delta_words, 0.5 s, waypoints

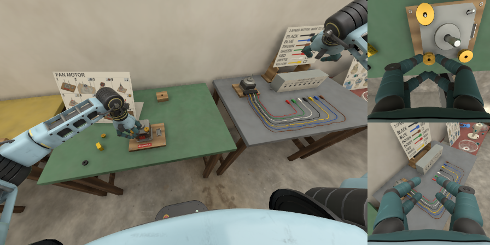R 518 205 492, 58 57 58, 71 0 -71, 28, tips 18 -22 131, 19 22 131, -19 22 131, -19 -23 131. L -251 505 316, 0 100 0, 100 0 9, 18, tips 19 18 130, 19 -17 130, -19 -6 126, -19 5 126. Base. Camera 1444, 0 79 61, 100 0 0

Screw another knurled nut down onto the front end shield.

R right 0 close 1t500500500i500500500m500500500r500501500 L left 20 up 1 away 13 cw 78 close 15t499487496i500518493m500506499r500495499 B500500500
